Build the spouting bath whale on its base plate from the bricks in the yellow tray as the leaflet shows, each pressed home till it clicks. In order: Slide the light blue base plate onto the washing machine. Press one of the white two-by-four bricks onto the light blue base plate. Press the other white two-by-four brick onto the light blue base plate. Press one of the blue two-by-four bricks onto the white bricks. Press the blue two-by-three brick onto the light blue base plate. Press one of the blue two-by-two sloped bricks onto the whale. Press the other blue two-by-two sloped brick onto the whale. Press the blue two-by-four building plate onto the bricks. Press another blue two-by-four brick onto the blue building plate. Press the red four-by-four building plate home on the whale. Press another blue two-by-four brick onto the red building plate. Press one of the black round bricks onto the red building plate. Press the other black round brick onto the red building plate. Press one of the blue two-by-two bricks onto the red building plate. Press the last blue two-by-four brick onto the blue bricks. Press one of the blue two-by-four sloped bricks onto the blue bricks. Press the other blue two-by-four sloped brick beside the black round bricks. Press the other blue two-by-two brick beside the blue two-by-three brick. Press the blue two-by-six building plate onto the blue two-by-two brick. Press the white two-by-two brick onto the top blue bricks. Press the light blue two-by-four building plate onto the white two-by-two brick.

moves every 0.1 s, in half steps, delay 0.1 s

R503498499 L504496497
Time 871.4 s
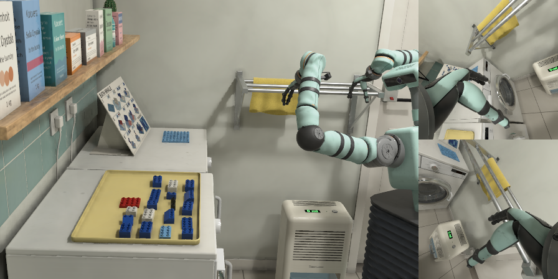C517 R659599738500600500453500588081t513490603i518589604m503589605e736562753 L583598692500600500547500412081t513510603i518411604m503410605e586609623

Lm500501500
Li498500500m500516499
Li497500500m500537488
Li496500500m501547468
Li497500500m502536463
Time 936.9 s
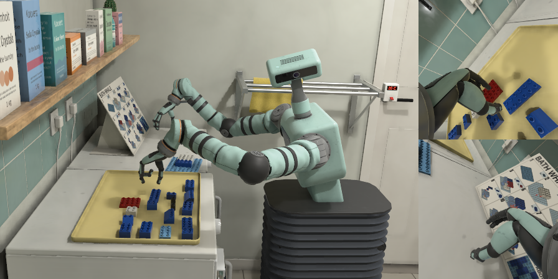C517 R453647776501600500414501448064t513501604i518578605m503578605e528646777 L453647608500600500600500496024t513486605i513436605m505463562e534613559

L477502378499496502500
L477504378499496502500
L477506378498494499500
L478510381498494499500
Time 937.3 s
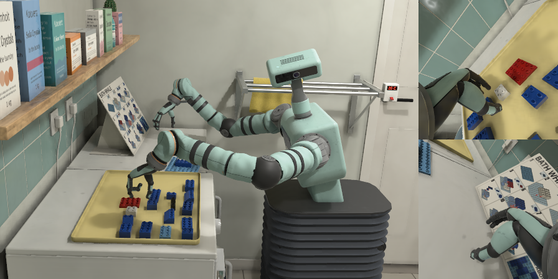C517 R453647776501600500414501448064t513501604i518578605m503578605e528646777 L448648580500600501600500499024t513486605i513436605m505463562e540614553

L478514390499496502500
L484522420499496502500
L492528453497496501500
L498518481
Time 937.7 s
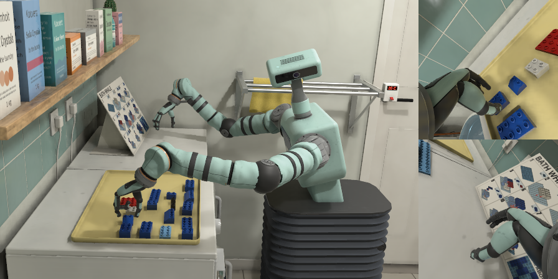C517 R453647776501600500414501448064t513501604i518578605m503578605e528646777 L443652557500600501600500502024t513486605i513436605m505463562e539617554

hold
hold
hold
hold
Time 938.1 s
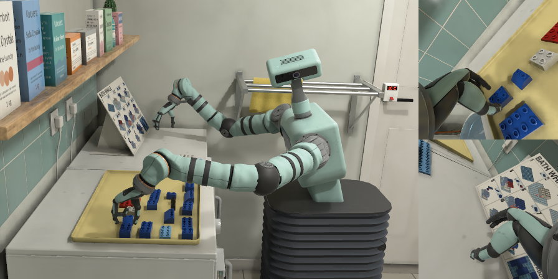C517 R453647776501600500414501448064t513501604i518578605m503578605e528646777 L442654554500600500600500503024t513486605i513436605m505463562e539619554

hold
hold
L503496504
hold
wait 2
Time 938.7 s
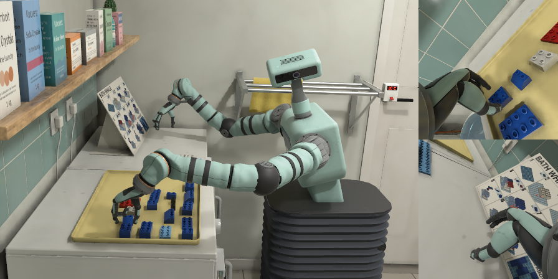C517 R453647776501600500414501448064t513501604i518578605m503578605e528646777 L442654555500600500600500503024t513486605i513436605m505463562e539619554

L502508501
L503518499
L503520499502500501500
L504518502
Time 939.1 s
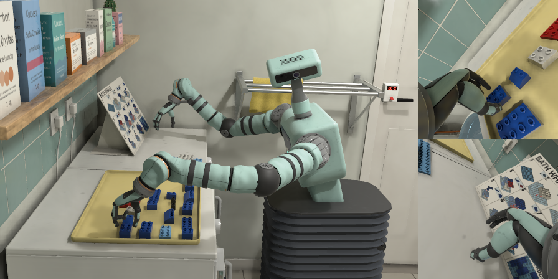C517 R453647776501600500414501448064t513501604i518578605m503578605e528646777 L442657555500600500600500503024t513486605i513436605m505463562e539620554

L504510502
L502502501t500497500i500502500
Lt500492500i500508500
Lt500498500i500502500
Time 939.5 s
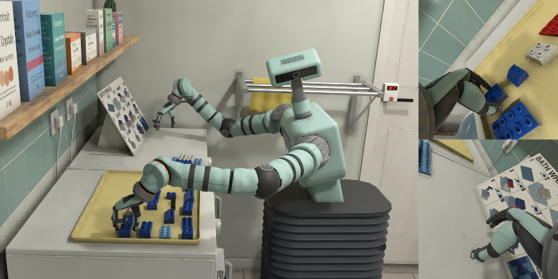C517 R453647776501600500414501448064t513501604i518578605m503578605e528646777 L442660555500600501600500503022t513485605i513437605m505463562e539621554

Lt500493499i501507499m500500499
Lt500488497i501511497m500500497
Lt501485496i502515496
Lm500500497
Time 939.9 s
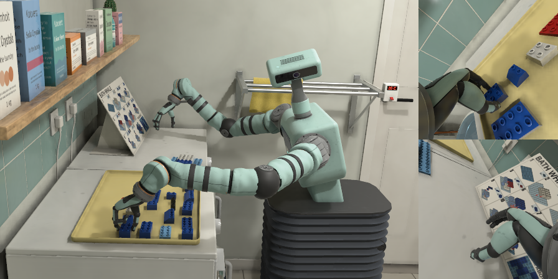C517 R453647776501600500414501448064t513501604i518578605m503578605e528646777 L442660555500600501600500503016t513480604i513441605m505463561e539621554

Lt501486497m500500497
hold
Lm500500497
L504492502
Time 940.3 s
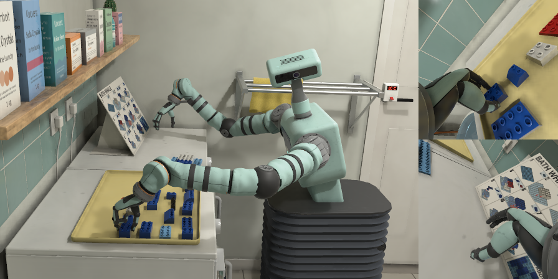C517 R453647776501600500414501448064t513501604i518578605m503578605e528646777 L442660555500600501600500503015t513480604i513441605m505463557e539621554

L504472502
L505450507m500500498
L513444540500502500500
L523450579500504500500
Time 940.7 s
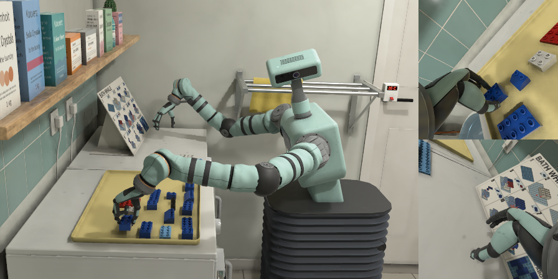C517 R453647776501600500414501448064t513501604i518578605m503578605e528646777 L443653556500600501600500503015t513480604i513441605m505463555e540619554

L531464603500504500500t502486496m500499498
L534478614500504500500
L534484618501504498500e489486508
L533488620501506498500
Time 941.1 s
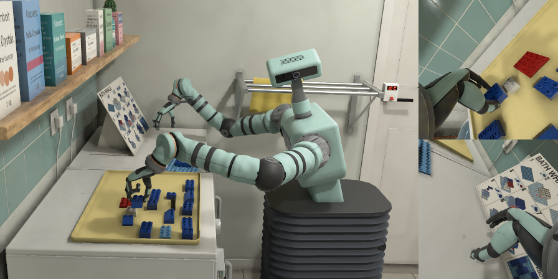C517 R453647776501600500414501448064t513501604i518578605m503578605e528646777 L449647579499600500600501500016t513480604i513441605m505462553e542615552

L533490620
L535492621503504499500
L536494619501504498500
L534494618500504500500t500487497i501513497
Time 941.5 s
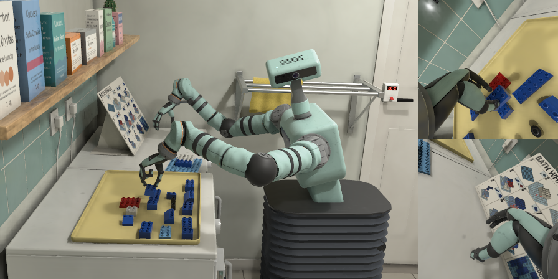C517 R453647776501600500414501448064t513501604i518578605m503578605e528646777 L456645606500600500600500497005t514473603i514449603m505462553e537613556

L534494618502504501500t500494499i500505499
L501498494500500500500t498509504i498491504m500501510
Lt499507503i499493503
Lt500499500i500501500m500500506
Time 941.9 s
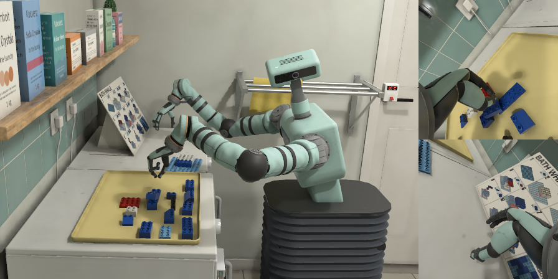C517 R453648776501600500414501448064t513501604i518578605m503578605e528646777 L458645616499600499600501496000t513470603i514451604m506464557e532612561

L502496496t501489496i502512496m500500498
Lm500500497
Lt499508502i498492502m500500502
L499500497493502501500t499516503i498484503m500500502
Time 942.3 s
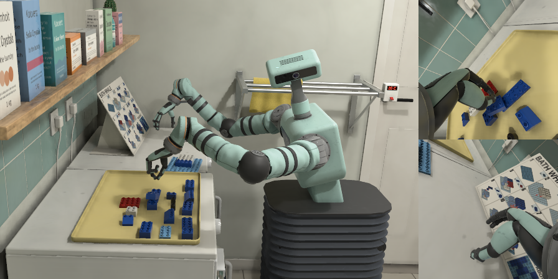C517 R453647776501600500414501448064t513501604i518578605m503578605e528646777 L458645615500600500600500496000t514465602i515456602m506464559e533612560

L499504493485504499500t499521503i498479503
L499508493479506498500m500500502
L498508495476508499500t500509500i500492500
L496508494478508500500
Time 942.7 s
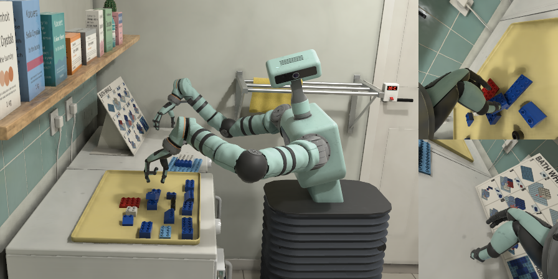C517 R453647776501600500414501448064t513501604i518578605m503578605e528646777 L458647614500599487600499492023t513485605i513436606m506464562e531612561

L496508494478506500500
L499506493478506500500
L497508492479508498500
L498504495485506499500
